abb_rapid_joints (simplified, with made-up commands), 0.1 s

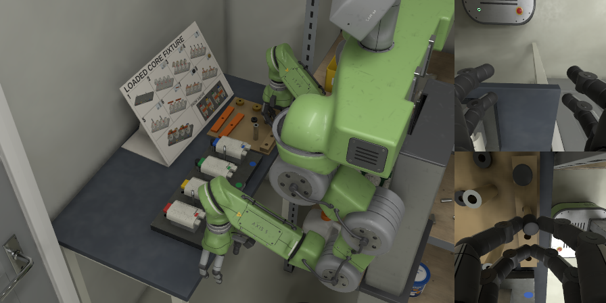R joints 34 -30 69 62 135 127 -80, 377 -398 64, 0 0 -100, -100 0 0, 12, tips 19 -13 146, 18 14 146, -18 5 146, -18 -5 146. L joints 0 -60 62 107 54 -140 -35, 276 197 103, -1 0 -100, 0 100 0, 80, tips 19 48 146, 18 -48 146, -18 -48 146, -18 48 147. Torso joints 821. Base. Camera -150 957 1355, 33 -63 -70, -89 -45 -2
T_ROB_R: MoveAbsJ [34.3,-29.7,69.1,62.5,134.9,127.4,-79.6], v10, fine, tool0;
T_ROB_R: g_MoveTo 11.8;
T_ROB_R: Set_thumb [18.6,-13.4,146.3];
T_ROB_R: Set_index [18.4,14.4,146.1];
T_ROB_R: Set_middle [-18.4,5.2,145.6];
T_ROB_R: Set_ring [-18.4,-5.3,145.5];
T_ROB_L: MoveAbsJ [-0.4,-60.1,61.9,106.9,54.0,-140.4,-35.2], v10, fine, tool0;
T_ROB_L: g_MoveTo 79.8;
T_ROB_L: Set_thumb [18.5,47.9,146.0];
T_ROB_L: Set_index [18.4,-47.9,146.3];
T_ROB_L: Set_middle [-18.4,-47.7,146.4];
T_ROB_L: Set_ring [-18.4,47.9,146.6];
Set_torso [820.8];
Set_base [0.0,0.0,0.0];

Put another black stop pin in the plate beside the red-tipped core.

T_ROB_R: MoveAbsJ [34.3,-30.5,71.4,62.4,133.3,129.9,-81.0], v100, fine, tool0;
T_ROB_R: g_MoveTo 0.0;
T_ROB_R: Set_thumb [18.6,1.5,140.3];
T_ROB_R: Set_index [18.4,-6.6,137.2];
T_ROB_R: Set_middle [-18.4,-13.8,135.6];
T_ROB_R: Set_ring [-18.4,13.7,135.5];
T_ROB_L: g_MoveTo 80.2;
T_ROB_L: Set_thumb [18.5,48.2,146.0];
T_ROB_L: Set_index [18.4,-48.7,146.3];
T_ROB_L: Set_middle [-18.4,-48.5,146.3];
T_ROB_L: Set_ring [-18.4,48.2,146.6];
Set_base [0.2,0.0,0.0];
